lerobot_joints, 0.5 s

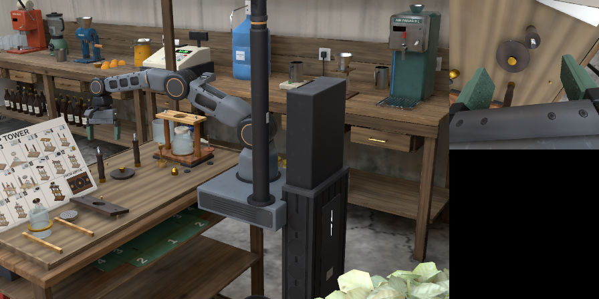R joints -13 57 44 11 82 72, 644 176 189, -9 17 -98, 87 49 0, 94. Torso joints 537. Base. Camera -904 1451 833, 57 -75 -34, -80 -60 -4
{"j1.pos": -13.5, "j2.pos": 56.9, "j3.pos": 44.1, "j4.pos": 10.7, "j5.pos": 82.1, "j6.pos": 72.3, "grip.pos": 100, "t1.pos": 537.4, "forward.pos": 0.0, "left.pos": 0.0, "turn_left.pos": 0.0}

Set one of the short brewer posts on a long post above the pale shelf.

{"j1.pos": -15.5, "j2.pos": 63.4, "j3.pos": 33.2, "j4.pos": 10.8, "j5.pos": 87.2, "j6.pos": 70.2, "grip.pos": 100, "t1.pos": 537.3, "forward.pos": 0.0, "left.pos": 0.0, "turn_left.pos": 0.0}
